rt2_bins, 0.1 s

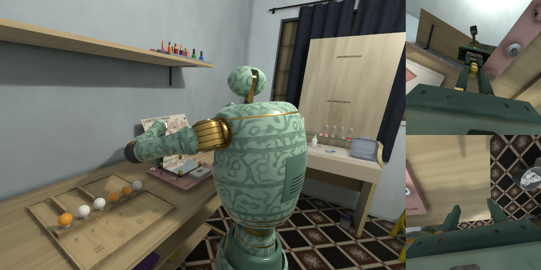R 457 -305 144, 0 -1 -100, 34 -94 1, 62. L 544 180 56, 1 0 -100, -50 87 0, 22. Base. Camera -356 683 500, 71 -65 -26, -67 -74 5

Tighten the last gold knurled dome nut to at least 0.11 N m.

0 128 128 128 128 128 128 112 128 128 128 129 128 86 221 128 128 128
